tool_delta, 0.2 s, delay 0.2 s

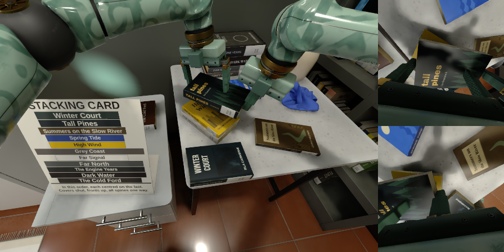R 165 308 320, -14 99 9, 84 17 -51, 0. L 54 292 389, 20 97 -11, 84 -23 -49, 110. Base. Head 9 52. Camera 1188, 0 78 62, 100 0 0

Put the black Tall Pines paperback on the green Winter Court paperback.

R469522506503494466500 L436538520496508467499
